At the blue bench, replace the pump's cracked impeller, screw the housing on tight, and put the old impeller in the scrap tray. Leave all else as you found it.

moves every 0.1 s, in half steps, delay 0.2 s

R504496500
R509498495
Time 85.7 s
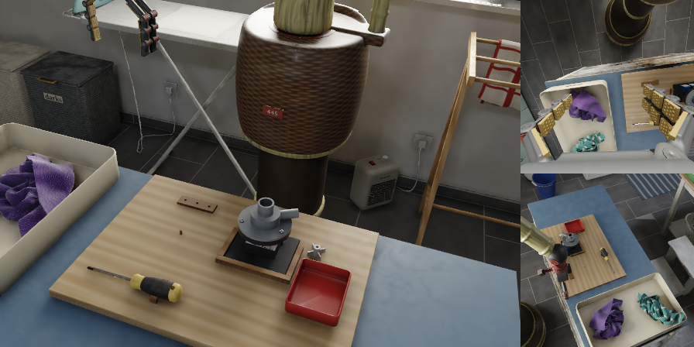C536 R428607515500600500589500455132e496472559

R518502484
R536506466500502500500
R554510447500504500500
R568514431500506500500
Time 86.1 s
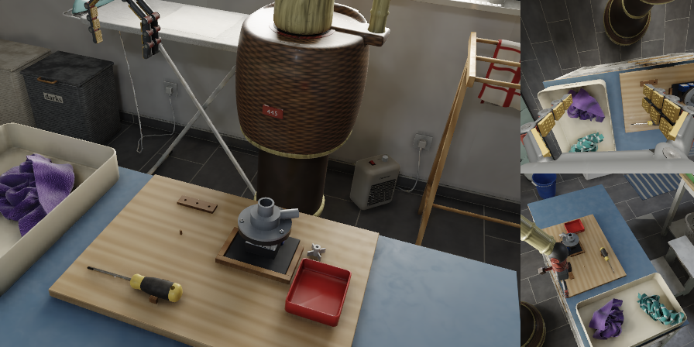C536 R431608511500600500589500455132e497472557

R574518423498506500500
R577520421498506500500
R576520423498506500500
R576518423498504500500
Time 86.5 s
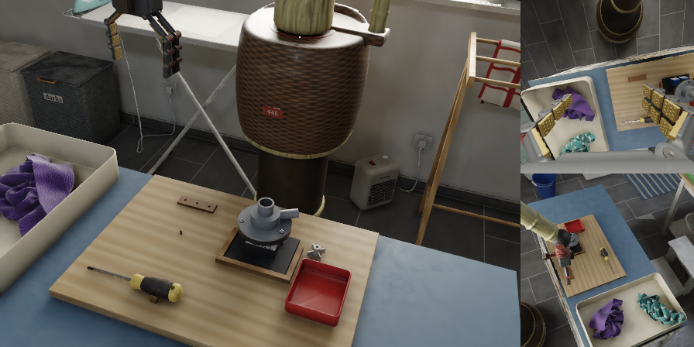C536 R446612494500600501587501450132e501473550

R576518423498504500500
R575520421498506498500
R575520421498506498500
R575520421498504498500
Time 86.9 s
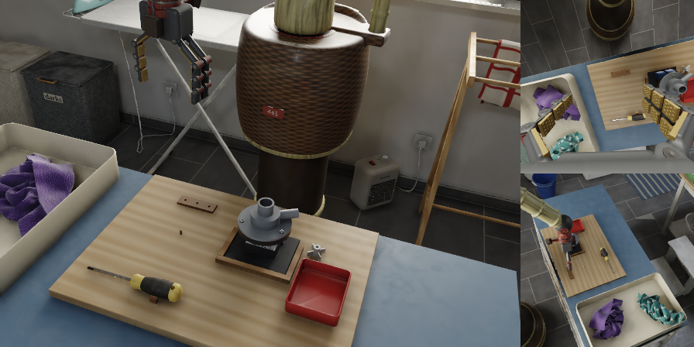C536 R464618475499600501584501446132e506476540

R575518421498504500500
R570518427498506500500
R566516430496504498500
R552512445496504498500
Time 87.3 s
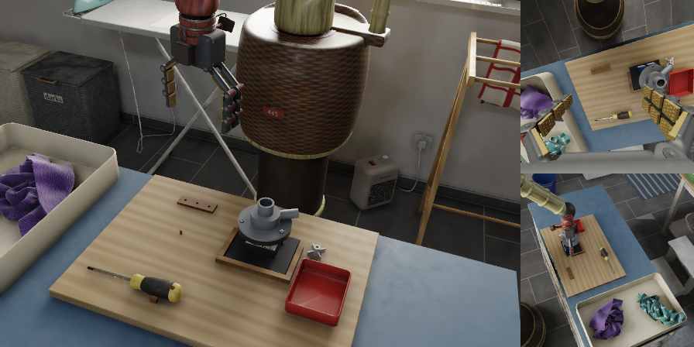C536 R478622460499600501582502443132e510481529

R534508465
R518502484
R504498496
hold
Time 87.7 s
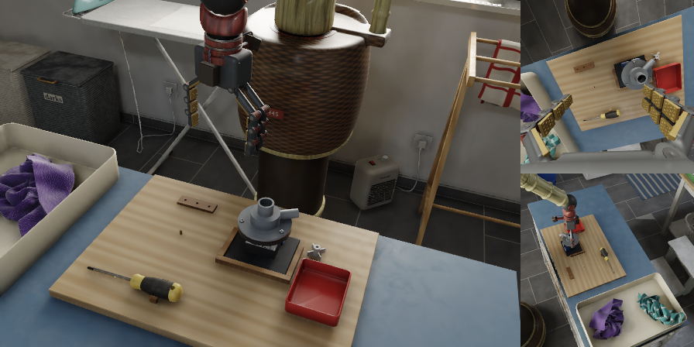C536 R487625450499600501581501442132e513484523

hold
hold
hold
R500496502
R500494504
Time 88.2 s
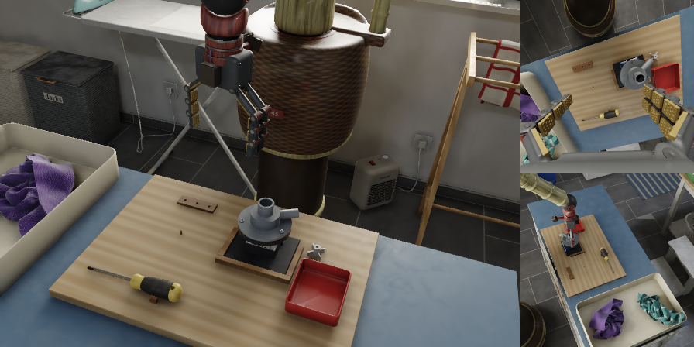C536 R487625450500600500581500442132e513484523

hold
hold
hold
R498498502500502500460
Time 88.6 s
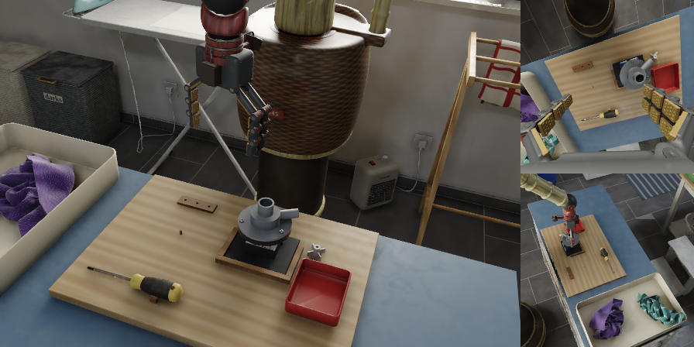C536 R487624450500600500581500442132e513484523

R495504491502508504460
R492514479503518508460
R488532459504534517500
R480548440503548524500
R478558425501558530460
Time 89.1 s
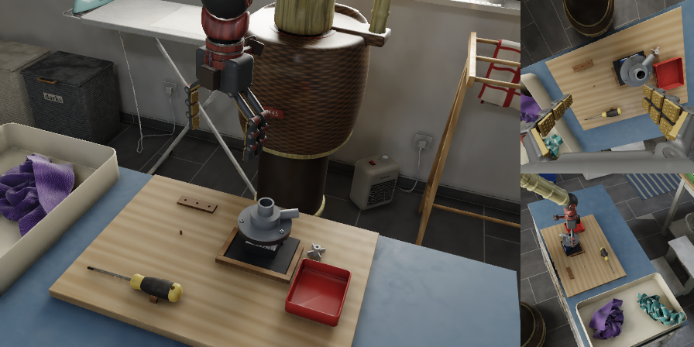C536 R485627447495600502575505434132e514488517

R476562421498562534460
R476564421494562538460
R474562421490560539460
R474560423486558539460
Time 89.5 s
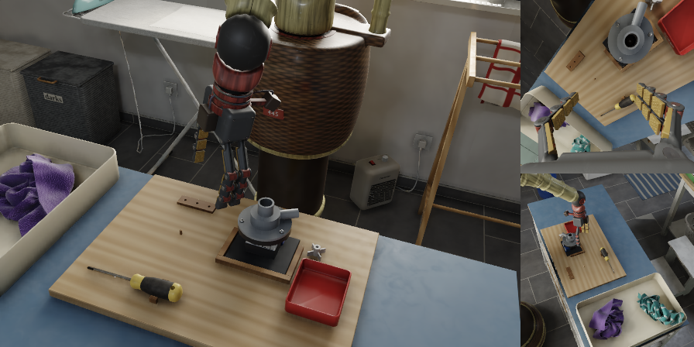C536 R481640430476596511536519409104e516507498

R476560425484556541460
R477558429482550538465
R479554433480544536500
R483540450483534528500
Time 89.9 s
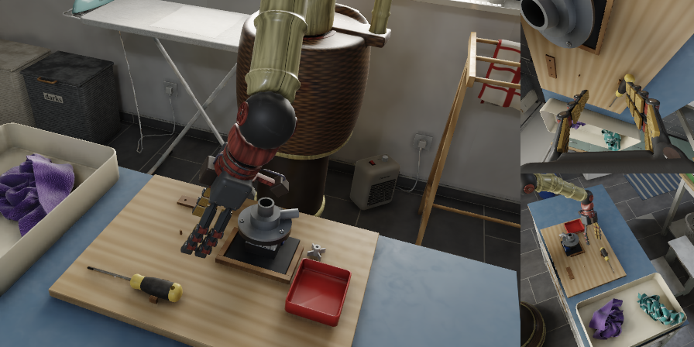C536 R475654412455588519489515402067e520534483

R489526471488522521500
R493508487491510511500
hold
R498494504
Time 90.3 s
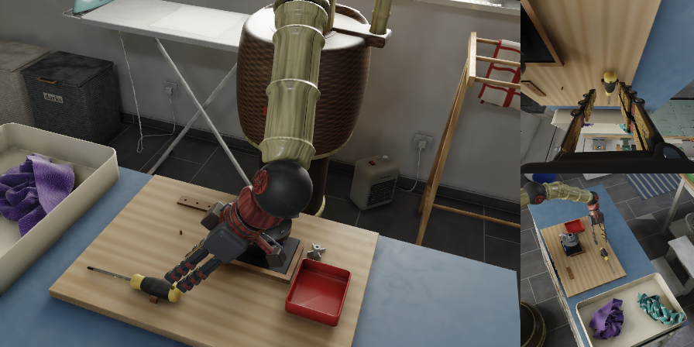C536 R472663402444580522464501407046e522551477

hold
hold
hold
R495504506
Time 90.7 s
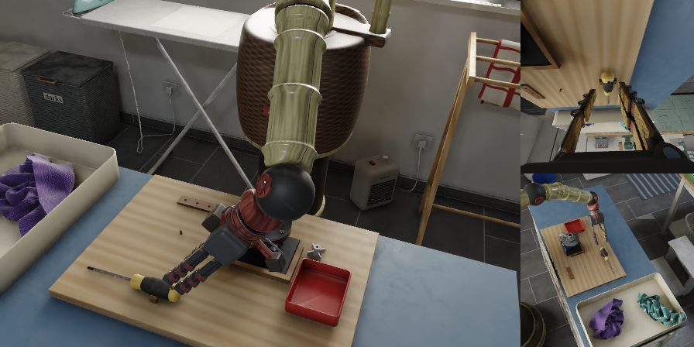C536 R472662402444580521465500406046e522551477

R489512507
R479524510
R473532511500500502500
R472536513
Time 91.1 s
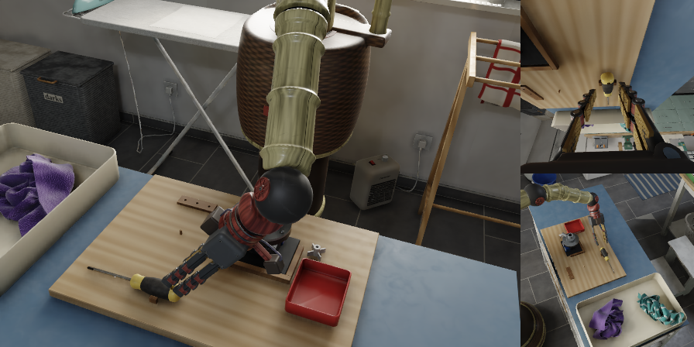C536 R471665403444580521465500406046e521553477

R474536515500502500500
R477528512
R481522510
R487512509
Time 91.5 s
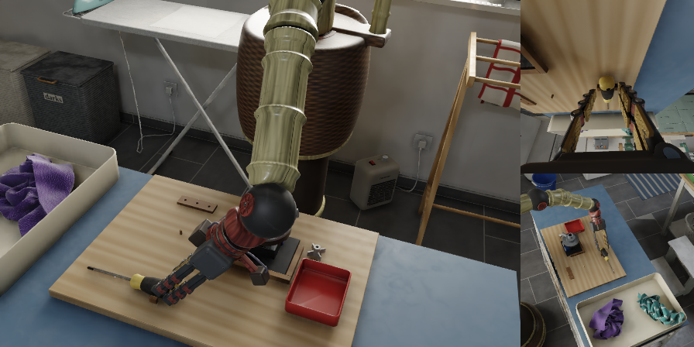C536 R465673405444580522464500407046e518560477

R491506509
R495502506
hold
hold
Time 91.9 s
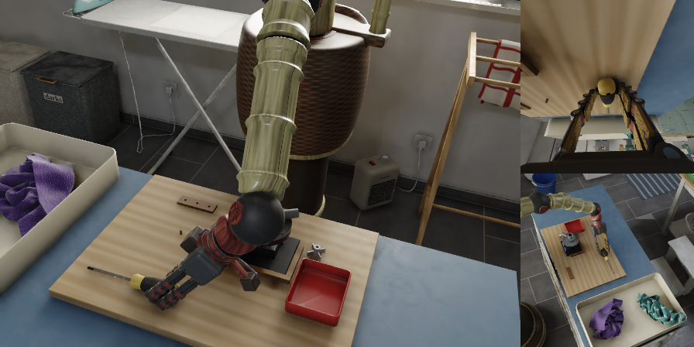C536 R462677405444580522464500407046e517561477

R500498504500500500460
R499498506500500500460
R499498506500500500460
hold
hold
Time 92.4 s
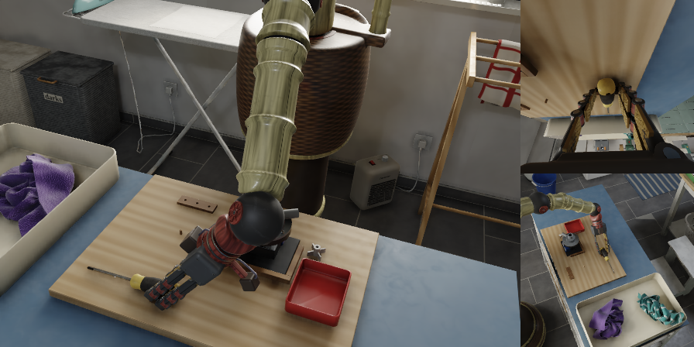C536 R462677405444580521464500407046e517561477

R499498506502500500460
hold
hold
hold
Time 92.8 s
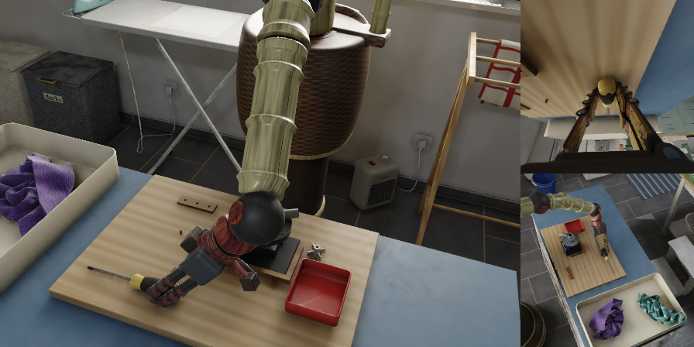C536 R462677405443579522464500407033e517562477

hold
hold
R498490504
R500482504
R500470504
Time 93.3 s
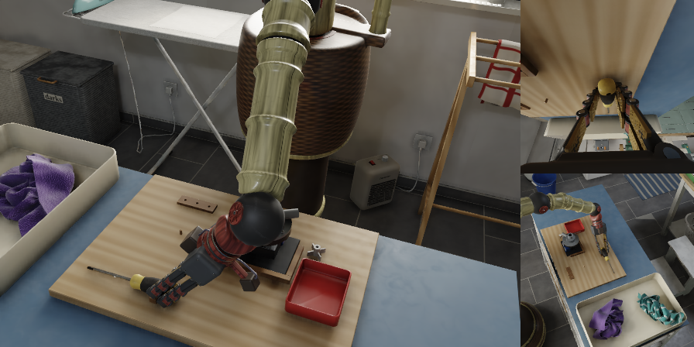C536 R462676405444579522464500407032e517562477

R500464504
R500464504
R500470504
R500482504500500500500
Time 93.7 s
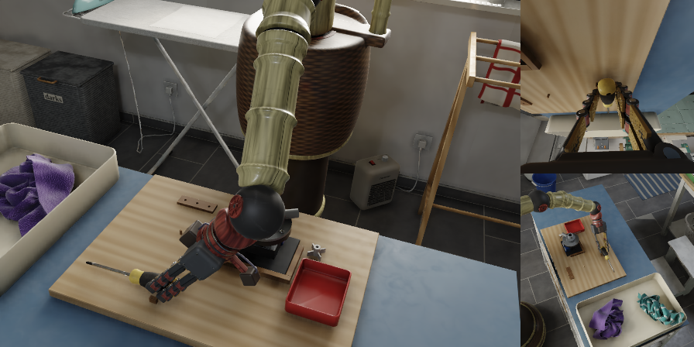C536 R462670405444580522464500407032e517556477

hold
hold
R511478509493500489500
R524454517484502476500
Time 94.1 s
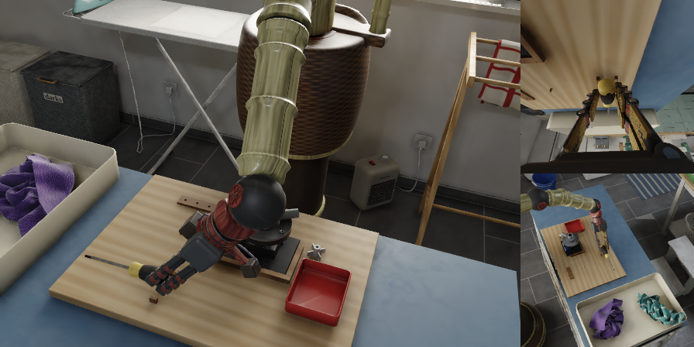C536 R462669406444580522464501407032e517555477

R535426528478504464500
R542420543474504455500
R539414546471506449500
R533414552470508443500
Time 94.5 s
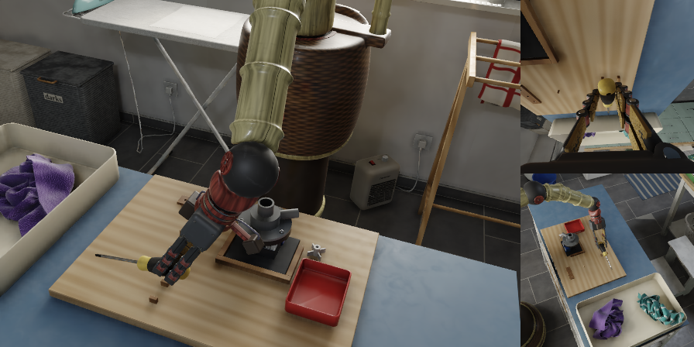C536 R469657410464593509462495407032e513528487

R526418557470506441500
R517426564470506441500
R509436565472506441500
R503444573470506437500
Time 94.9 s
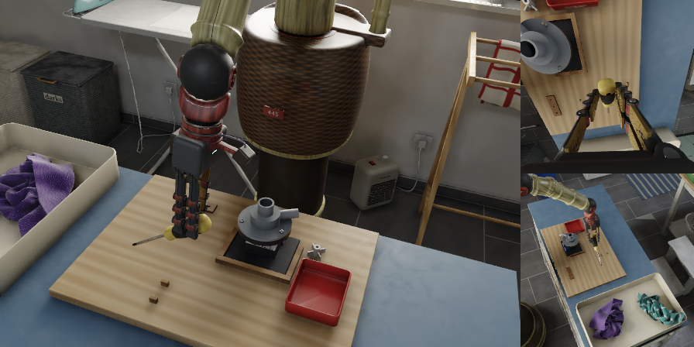C536 R475642421500599490456491410032e503504506

R498454580469506432500
R491470584467506428500
R487492583467504428500
R485516571472504437500
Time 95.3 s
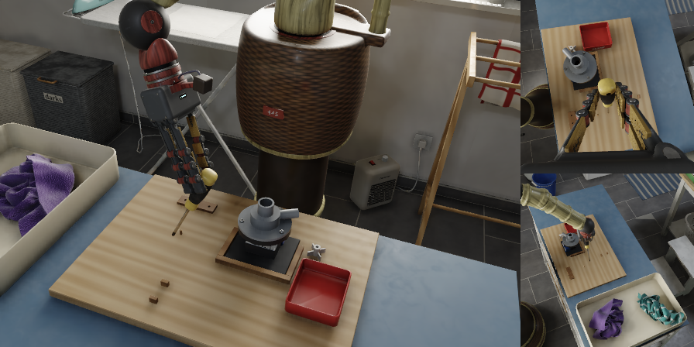C536 R476632437543584468448493415032e488501522

R488534553479502452500
R496542534487500470500
R502540518493502487500
R505528507
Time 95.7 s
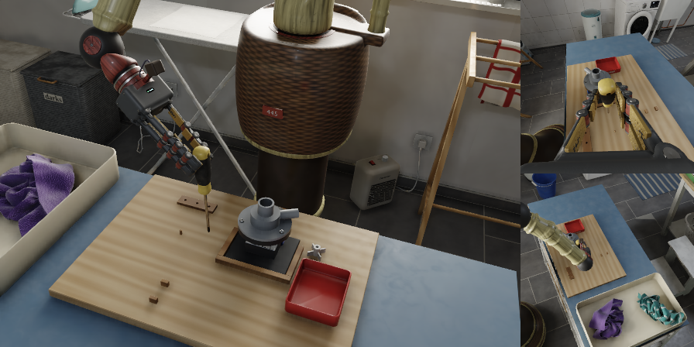C536 R473638451572552453445500416031e470518525

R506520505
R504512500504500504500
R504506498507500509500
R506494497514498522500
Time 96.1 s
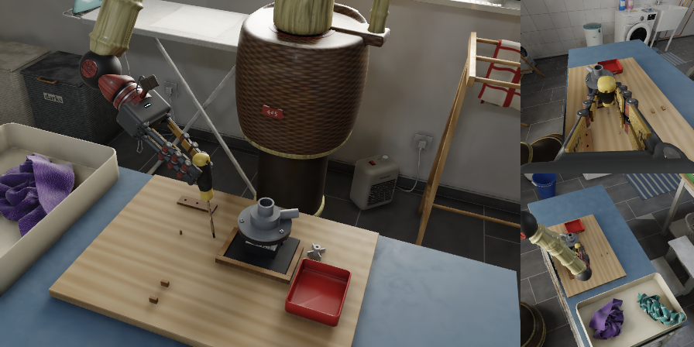C536 R473643452572550452444500417031e468522524

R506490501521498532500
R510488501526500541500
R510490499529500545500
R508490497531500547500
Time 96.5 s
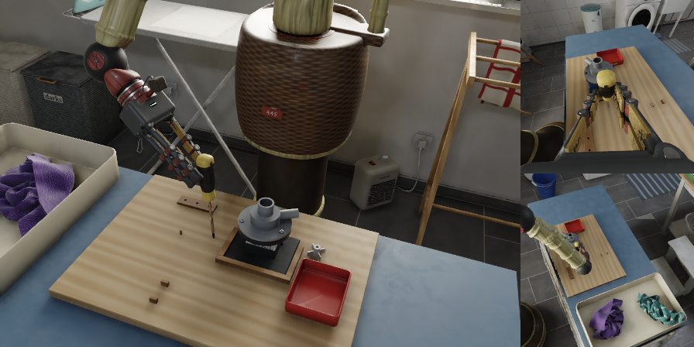C536 R474643451562567459445500417031e478510524

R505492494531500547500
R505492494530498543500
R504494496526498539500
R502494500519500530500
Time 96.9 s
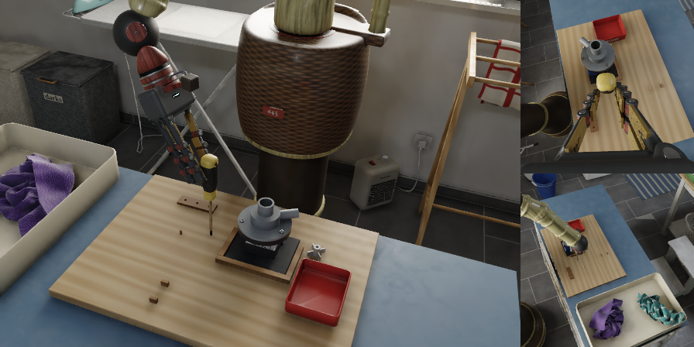C536 R475642450534591478445500417020e493498521

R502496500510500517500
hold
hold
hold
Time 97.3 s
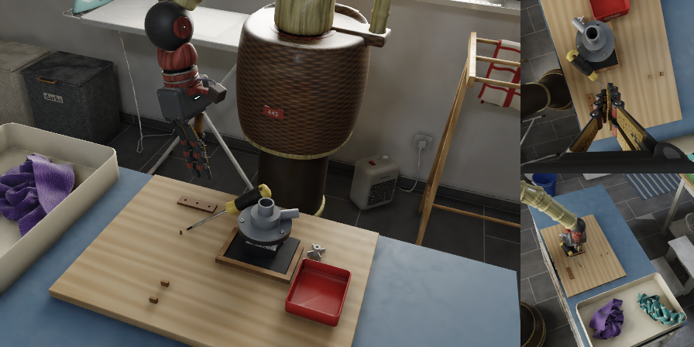C536 R476642449517598489445500417000e499496518

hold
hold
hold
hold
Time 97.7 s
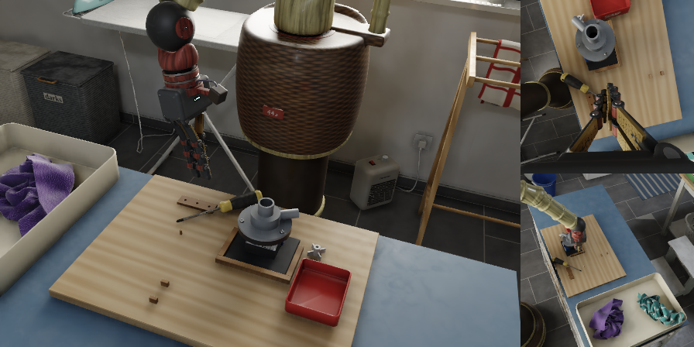C536 R476642449517598489445500417000e499496518

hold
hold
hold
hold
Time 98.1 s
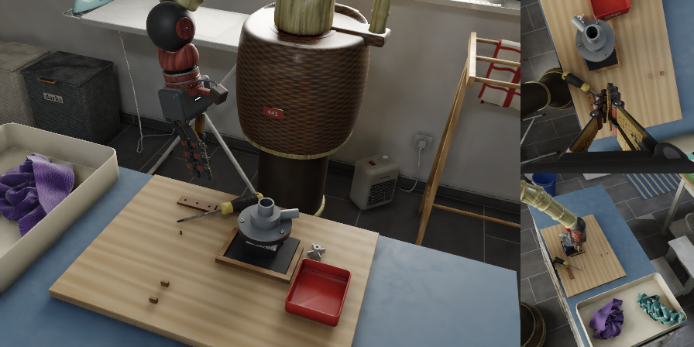C536 R476642449517598489445500417000e499496518

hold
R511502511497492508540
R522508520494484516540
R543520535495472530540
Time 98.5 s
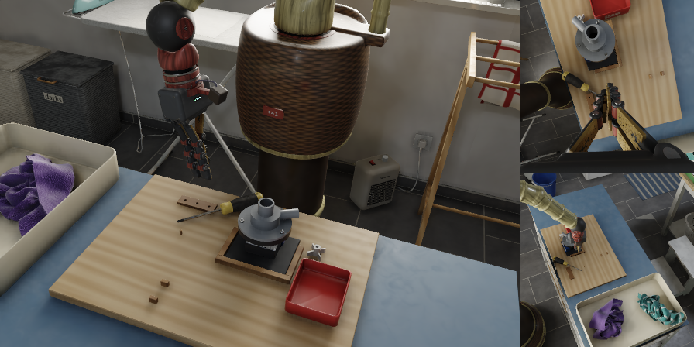C536 R476642449516598489445500416000e500495519

R556528546494462540540
R556528542496462540540
R547522535496466534540
R541520530499470530533
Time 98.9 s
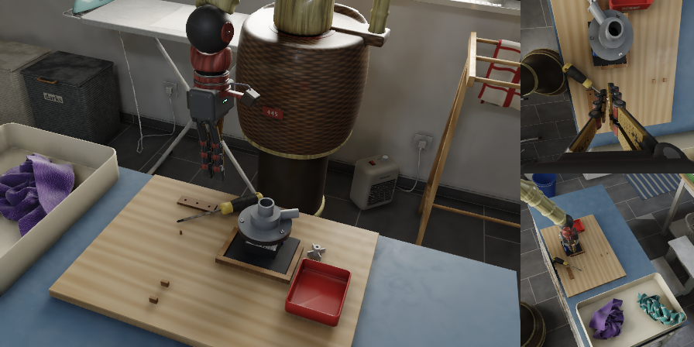C536 R485647457496599487467486406009e512491521

R541522534501470530500
R544524539504468535500
R550528543506464539500
R554532546508464541500
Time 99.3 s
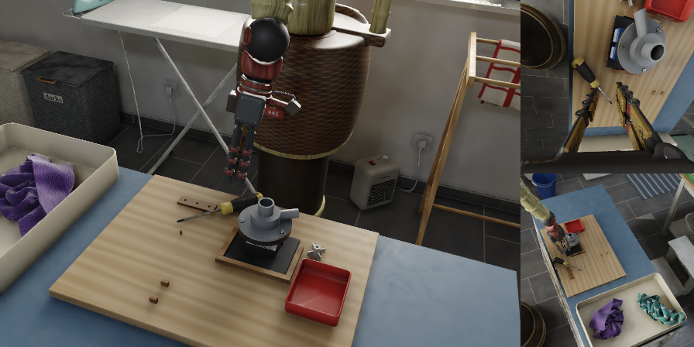C536 R495653463476596483494481402044e525497528

R555536550512462543500
R550534543514464542500
R537524532511474531500
R522512520506486519500
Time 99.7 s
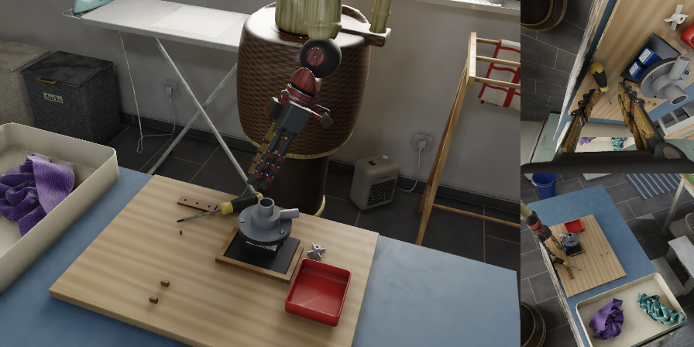C536 R507660472452586480526492404046e539509534

R507504513503494508500
hold
hold
hold
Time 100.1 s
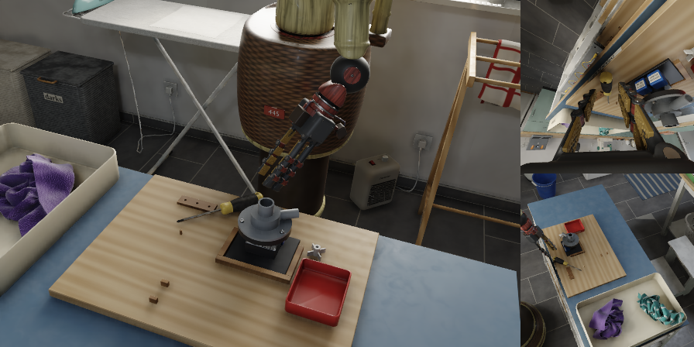C536 R511663475443579479536500407046e543513534

R496504500
R490514499
R480524498500498498500e492522479
R474532495e487524467
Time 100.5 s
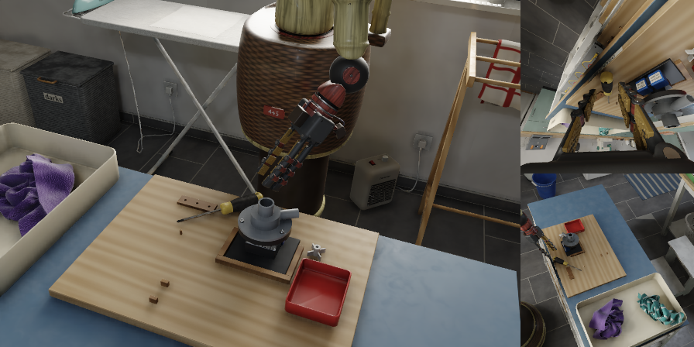C536 R511664475443580479535500407046e543514533

R472536495e488528465
R475534493
R478528496
R482520496498498500500
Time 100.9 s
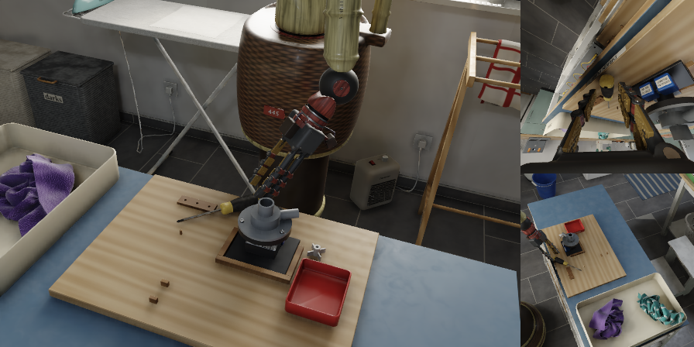C536 R505672474444580479536500407046e540520527

R486514501
R492508501e495512485
R496502502e500506484
Re501504490
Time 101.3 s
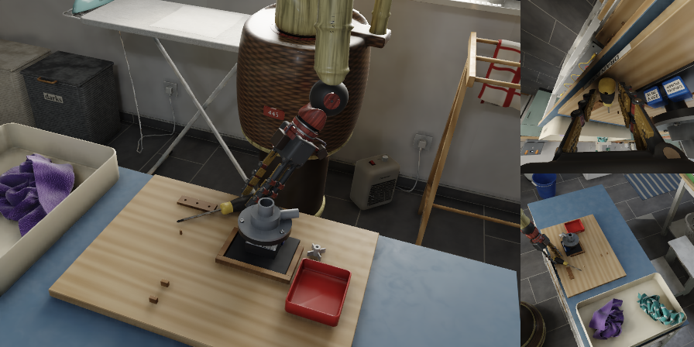C536 R502676472445580478537500407046e538523525

hold
R498498504500500500460
R498498504500500500460
R498498502500500500460
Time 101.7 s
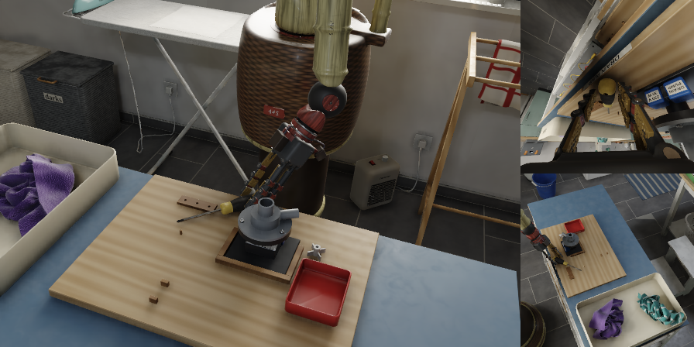C536 R502677472445580478537500407046e538523525

hold
R500498504500500500460
hold
hold
